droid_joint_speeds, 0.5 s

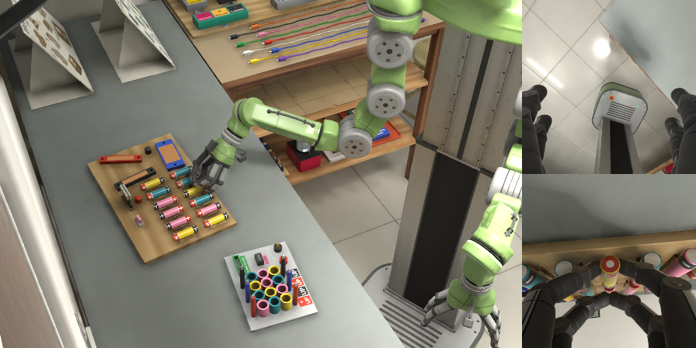R joints 59 -3 14 96 57 -87 -101, 437 -553 41, 69 -19 -70, 34 94 8, 14, tips 18 -13 146, 18 17 146, -18 5 143, -18 -5 143. L joints 11 -15 88 44 112 157 -150, 491 274 160, 0 0 -100, 31 -95 0, 126, tips 18 74 147, 18 -74 147, -18 -74 147, -18 74 147. Torso joints 814. Base. Camera 1392 462 1415, -55 -46 -70, -63 78 -1

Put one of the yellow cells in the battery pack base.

[-0.02, -0.02, 0.09, 0.07, 0.02, -0.13, 0.20, 1.00, 0.000, 0.003, -0.002, 0.000, -0.004, -0.003, 0.000, -0.002, -0.001, 0.000, 0.001, -0.002, 0.00, -0.01, 0.01, 0.01, 0.00, 0.00, 0.00, 0.00, 0.000, 0.000, 0.000, 0.000, 0.000, 0.000, 0.000, 0.000, 0.000, 0.000, 0.000, 0.000, 0.000, 0.000, 0.000, 0.000]
